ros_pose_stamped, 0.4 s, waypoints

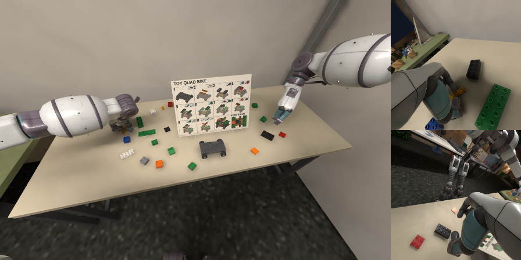R 723 -358 128, 0 0 -100, -84 54 0, 26, tips 24 26 133, 25 90 135, 9 55 93. L 658 482 -1, 1 0 -100, 1 -100 0, 8, tips 24 -37 134, 27 -77 135, 8 -54 93. Base. Head 6 51. Camera 218 8 606, 63 7 -77, 11 -99 0
right_pose: {position: {x: 0.7234, y: -0.3582, z: 0.1277}, orientation: {x: -0.481, y: 0.877, z: -0.002, w: 0.000}}
right_gripper: {position: 0.0258}
right_thumb: {thumb_x: 0.0240, thumb_y: 0.0263, thumb_z: 0.1333}
right_index: {index_x: 0.0249, index_y: 0.0903, index_z: 0.1349}
right_middle: {middle_x: 0.0086, middle_y: 0.0545, middle_z: 0.0926}
left_pose: {position: {x: 0.6577, y: 0.4816, z: -0.0012}, orientation: {x: -1.000, y: -0.004, z: -0.004, w: 0.000}}
left_gripper: {position: 0.0082}
left_thumb: {thumb_x: 0.0243, thumb_y: -0.0369, thumb_z: 0.1335}
left_index: {index_x: 0.0268, index_y: -0.0767, index_z: 0.1348}
left_middle: {middle_x: 0.0081, middle_y: -0.0542, middle_z: 0.0928}
base: {forward: 0.0000, left: 0.0000, turn_left: 0.000}
head: {pan: 0.109, tilt: 0.885}

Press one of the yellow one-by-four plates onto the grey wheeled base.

right_pose: {position: {x: 0.7235, y: -0.3587, z: 0.1271}, orientation: {x: -0.481, y: 0.877, z: -0.002, w: 0.000}}
right_thumb: {thumb_x: 0.0238, thumb_y: 0.0258, thumb_z: 0.1331}
right_index: {index_x: 0.0249, index_y: 0.0905, index_z: 0.1349}
right_middle: {middle_x: 0.0080, middle_y: 0.0545, middle_z: 0.0928}
left_pose: {position: {x: 0.6583, y: 0.4813, z: -0.0025}, orientation: {x: -1.000, y: -0.005, z: -0.004, w: -0.001}}
left_gripper: {position: 0.0002}
left_thumb: {thumb_x: 0.0243, thumb_y: -0.0423, thumb_z: 0.1333}
left_index: {index_x: 0.0278, index_y: -0.0697, index_z: 0.1350}
left_middle: {middle_x: 0.0079, middle_y: -0.0542, middle_z: 0.0930}
head: {pan: 0.102, tilt: 0.886}
